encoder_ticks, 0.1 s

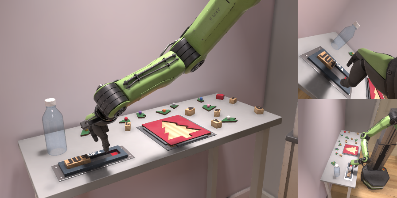R joints -11 43 90 -97 96, 286 -545 73, -21 -10 -97, -14 -98 13, 31, tips 15 15 124, 15 78 126, 6 43 74, -10 40 66. Torso joints 887. Base. Camera 737 135 491, -66 -68 -33, -71 70 -3
1926,2533,3072,947,3146,31,15,15,124,15,78,126,6,43,74,-10,40,66,887,0,0,2048

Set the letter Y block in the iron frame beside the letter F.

1790,2544,3236,904,3214,31,15,16,124,15,78,126,6,44,74,-10,40,66,887,0,0,2048
